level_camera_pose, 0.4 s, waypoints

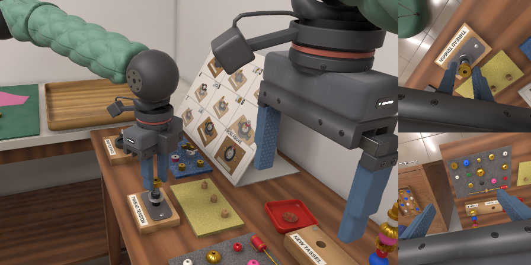R 107 181 264, 0 100 0, -44 0 90, 110. L -70 366 542, 0 100 0, 62 0 79, 28. Camera 447, 2 43 90, 100 -4 0
R527545316500600500456500590110 L482591386500600500562500579028

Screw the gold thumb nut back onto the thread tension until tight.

L482591386500600500478500598028
